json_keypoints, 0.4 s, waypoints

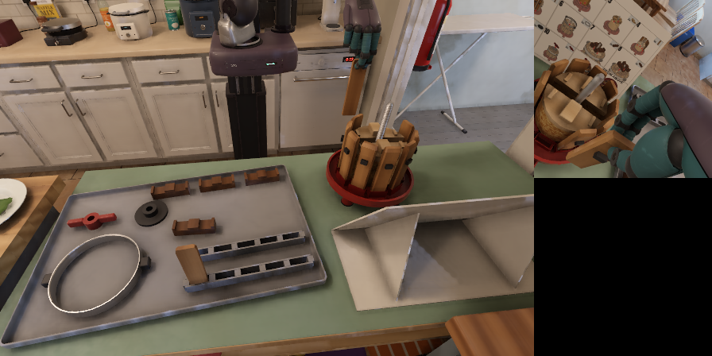R 378 280 1175, 0 0 -100, 100 -5 0, 7, tips 15 36 124, 23 58 125, 7 57 125, -10 43 56, -22 42 51. Base. Camera 1012 1 1415, -73 5 -68, 9 100 -2
{"arm": {"points": [377.7, 280.6, 1294.8, 364.2, 280.9, 1174.9, 390.9, 279.6, 1174.8], "thumb": [15.1, 36.0, 124.3], "index": [23.1, 57.8, 125.2], "middle": [6.6, 57.4, 125.2], "ring": [-10.4, 43.4, 56.2], "little": [-21.9, 41.5, 51.2]}, "base": [0.0, 0.0, 0.000]}

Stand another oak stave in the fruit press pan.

{"arm": {"points": [396.9, 332.5, 1223.1, 386.7, 333.8, 1103.1, 406.6, 331.9, 1103.1], "thumb": [17.0, 55.4, 117.3], "index": [21.8, 48.9, 122.3], "middle": [6.1, 48.6, 121.3], "ring": [-10.6, 43.7, 56.1], "little": [-21.2, 40.6, 51.8]}, "base": [0.0, 0.1, 0.000]}
